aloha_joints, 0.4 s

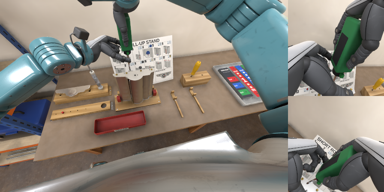R joints 101 19 -71 102 60 -102 75, 501 -41 422, 4 -1 -100, 100 -1 4, 36, tips 16 20 124, 24 70 125, 6 71 125. L joints 67 35 -62 118 44 -50 102, 487 -35 376, -1 -87 -50, -100 2 -1, 52, tips 16 -2 124, 15 -95 125, 6 -43 74. Torso joints 361. Base. Camera 119 -17 623, 53 -13 -84, -24 -97 0
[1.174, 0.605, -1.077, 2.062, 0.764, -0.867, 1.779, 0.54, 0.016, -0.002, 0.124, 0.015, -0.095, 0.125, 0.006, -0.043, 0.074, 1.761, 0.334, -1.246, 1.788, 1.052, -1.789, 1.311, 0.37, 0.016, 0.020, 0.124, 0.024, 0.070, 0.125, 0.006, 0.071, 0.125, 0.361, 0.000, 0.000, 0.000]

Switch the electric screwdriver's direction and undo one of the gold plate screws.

[1.167, 0.609, -1.074, 2.083, 0.755, -0.877, 1.790, 0.52, 0.015, -0.003, 0.124, 0.016, -0.090, 0.126, 0.006, -0.043, 0.074, 1.763, 0.334, -1.245, 1.787, 1.050, -1.789, 1.311, 0.22, 0.019, 0.051, 0.115, 0.022, 0.054, 0.120, 0.005, 0.055, 0.118, 0.361, 0.000, 0.000, 0.000]
